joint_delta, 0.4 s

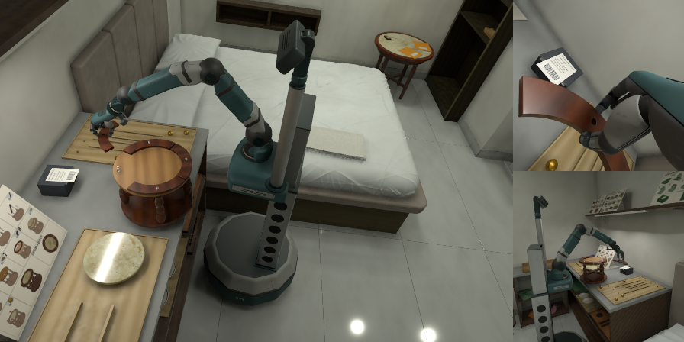R joints -11 31 89 20 -10, 703 138 1001, 9 -9 -99, 94 33 6, 21, tips 15 22 124, 15 71 125, 6 45 63. Torso joints 591. Base. Camera -72 1194 2048, 7 -70 -71, -97 -20 11

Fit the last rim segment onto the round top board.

R423405557542517485t502529491i504472490m500500500 B500500500
